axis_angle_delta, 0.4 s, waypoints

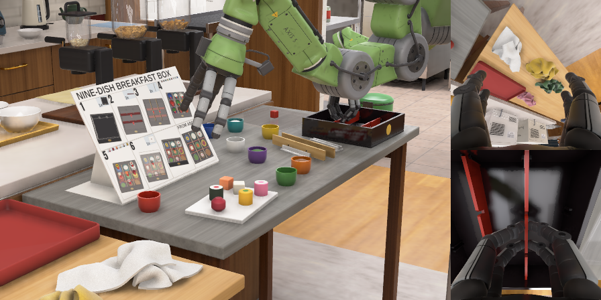R 498 -518 46, 0 0 -100, 100 -2 0, 0, tips 19 -6 146, 18 8 146, -18 7 146, -18 -7 146. L 254 632 322, 27 26 -93, -69 72 0, 126, tips 18 74 147, 18 -74 147, -18 -74 147, -18 74 147. Base. Camera -494 1686 642, 53 -80 -28, -84 -55 0

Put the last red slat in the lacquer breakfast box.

right position: 0.0 0.0 -1.1; rotation: -0.67 -0.44 0.60 0.2; gripper: 0.0; thumb: 0.0 2.3 -1.4; index: 0.0 -3.5 -2.3; middle: 0.0 -3.3 -2.2; ring: 0.0 3.2 -2.1
left position: 0.0 0.0 0.0; rotation: -0.80 0.59 -0.06 0.1
base: 0.0 0.0 0.0
